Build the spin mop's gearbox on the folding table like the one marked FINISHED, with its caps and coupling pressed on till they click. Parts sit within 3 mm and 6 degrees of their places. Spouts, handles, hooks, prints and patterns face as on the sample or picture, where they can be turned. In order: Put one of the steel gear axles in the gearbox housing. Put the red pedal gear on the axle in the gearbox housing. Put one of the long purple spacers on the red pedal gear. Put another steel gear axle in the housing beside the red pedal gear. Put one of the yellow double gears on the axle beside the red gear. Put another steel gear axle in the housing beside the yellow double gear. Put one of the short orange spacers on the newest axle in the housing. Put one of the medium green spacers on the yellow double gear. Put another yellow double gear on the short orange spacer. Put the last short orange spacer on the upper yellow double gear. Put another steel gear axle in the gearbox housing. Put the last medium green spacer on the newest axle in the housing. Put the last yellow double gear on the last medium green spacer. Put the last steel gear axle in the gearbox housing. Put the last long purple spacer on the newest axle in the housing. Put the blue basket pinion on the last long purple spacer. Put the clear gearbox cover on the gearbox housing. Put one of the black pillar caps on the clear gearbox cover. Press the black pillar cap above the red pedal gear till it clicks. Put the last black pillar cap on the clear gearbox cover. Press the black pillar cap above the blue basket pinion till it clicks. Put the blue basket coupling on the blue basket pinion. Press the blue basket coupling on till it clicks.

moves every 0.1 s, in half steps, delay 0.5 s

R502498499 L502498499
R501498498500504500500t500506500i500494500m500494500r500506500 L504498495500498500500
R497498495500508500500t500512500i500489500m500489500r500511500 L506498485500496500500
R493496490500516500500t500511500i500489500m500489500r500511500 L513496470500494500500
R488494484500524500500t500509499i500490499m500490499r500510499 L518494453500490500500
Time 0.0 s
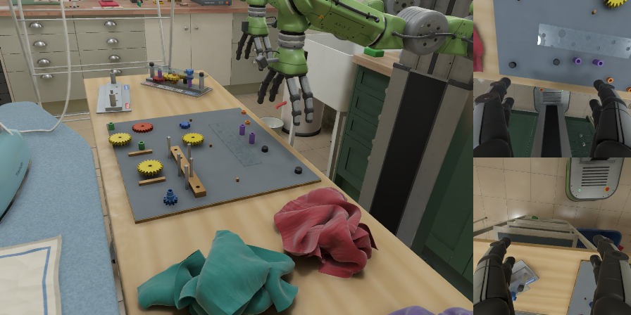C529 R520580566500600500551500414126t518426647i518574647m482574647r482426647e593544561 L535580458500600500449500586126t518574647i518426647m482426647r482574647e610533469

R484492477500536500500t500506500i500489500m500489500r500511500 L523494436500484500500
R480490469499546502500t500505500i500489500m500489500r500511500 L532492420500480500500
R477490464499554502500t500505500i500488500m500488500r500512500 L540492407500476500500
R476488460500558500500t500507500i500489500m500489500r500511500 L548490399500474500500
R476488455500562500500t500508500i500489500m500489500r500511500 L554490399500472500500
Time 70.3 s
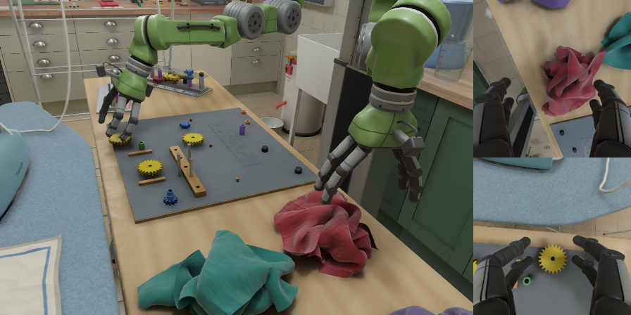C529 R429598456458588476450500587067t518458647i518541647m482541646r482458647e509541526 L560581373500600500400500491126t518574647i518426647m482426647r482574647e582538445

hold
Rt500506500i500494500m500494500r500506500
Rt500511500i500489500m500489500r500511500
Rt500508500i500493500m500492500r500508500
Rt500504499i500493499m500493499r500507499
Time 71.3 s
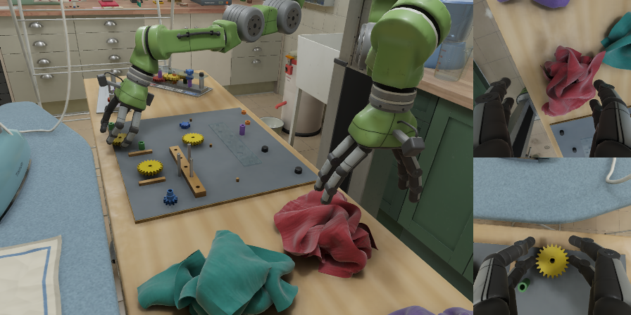C529 R429603456458588476450500587049t518468646i518533647m482535647r482465647e509542526 L560581373500600500400500491126t518574647i518426647m482426647r482574647e582538445

Rm500495501r500505501
Rm500494500r500506500
Rm500492500r500508500
Rm500491499r500509499
R501496504r500510499
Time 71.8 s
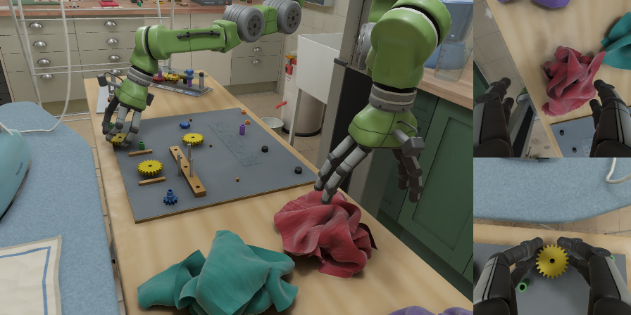C529 R429603456458588476450500587023t518478644i518517643m482533646r482466646e509542526 L560581373500600500400500491126t518574647i518426647m482426647r482574647e582538445

R501488504m500490498r500511498
R499476508m500489498
R496466513500502500500m500488498r500512498
R491462529500504500500m500487497r500513497
R484460546500508500500m500486497r500514497
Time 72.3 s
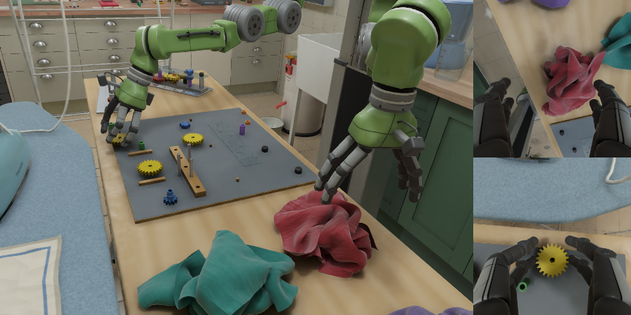C529 R429602456458588476450500587042t518471647i518529647m482534648r482466648e509542526 L560581373500600500400500491126t518574647i518426647m482426647r482574647e582538445

R477464565500512500500
R471466578500514500500m500485496r500515496
R466470592500516500500m500484496r500516496
R463470601500518500500r500517496
R462474605500518500500m500483496r500517496
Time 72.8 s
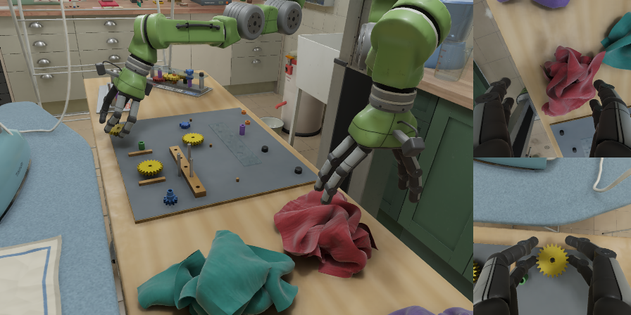C529 R427595461458588478453500588042t518471647i518529647m482533647r482467648e509541529 L560581373500600500400500491126t518574647i518426647m482426647r482574647e582538445

R460474607502518500500m500482496r500518496
R460476607502518500500r500519495e488500536
R460478607500518500500m500481495e486500534
R462484605500518500500m500480495r500520495e486498534
R460482605500518500500m500479495r500520495e485494532
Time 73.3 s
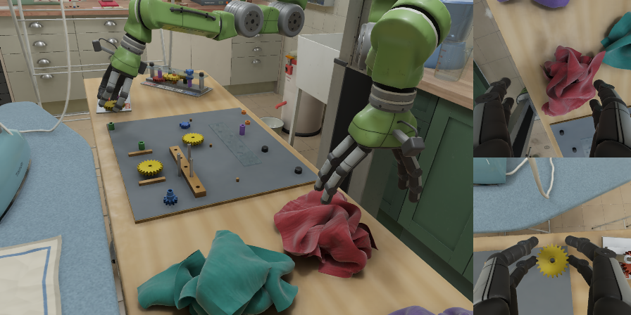C529 R418587485455588483466500594042t518471647i518529647m482533647r482467647e509541540 L560581374500600500400500491126t518574647i518426647m482426647r482574647e582538445

R463488599500518500500m500479494r500521494e483496530
R466492592502516500500m500478494r500522494e483496528
R472498581502514500500m500477494e486498524
R476502569500512500500r500523494e487500520
R483512552500510500500m500476493r500524493e489504514
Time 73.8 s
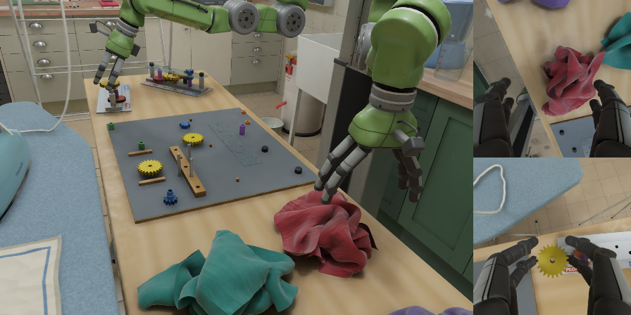C529 R407582512453588491481500598042t518471647i518529647m482533647r482467647e506541550 L560581373500600500400500491126t518574647i518426647m482426647r482574647e582538445

R488520535e494506509
R494522521502504500500m500475493r500525493e495510505 Le498498498
R498518510m500474493
R502510502m500474492r500526492
Rm500473492r500527492
